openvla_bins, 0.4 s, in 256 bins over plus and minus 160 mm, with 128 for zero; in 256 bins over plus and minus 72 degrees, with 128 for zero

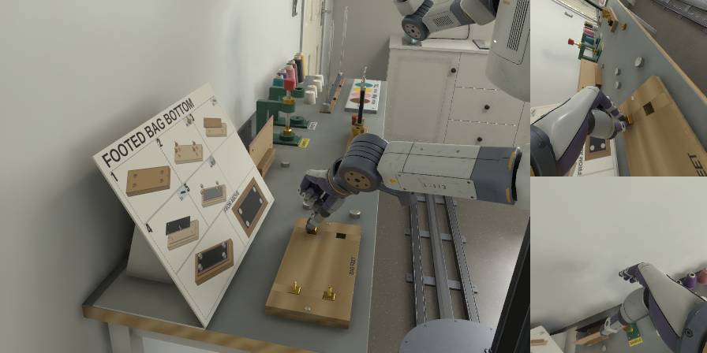R 118 -549 1282, -54 78 -32, -71 -22 67, 96, tips 15 -12 123, 21 106 124, 4 106 125, -13 107 122, -28 104 102. L 90 87 921, -45 77 44, -7 47 -88, 0, tips 15 -36 125, 17 -52 126, 6 -43 72, -10 -41 64, -22 -39 57. Base. Camera 515, 2 -90 -43

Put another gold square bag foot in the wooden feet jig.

128 128 128 128 128 128 255 128 128 128 128 128 128 128 128 128 128 128 128 128 128 128 132 130 127 131 122 140 0 128 128 128 128 128 128 128 128 128 128 128 128 128 128 128 128 128 128
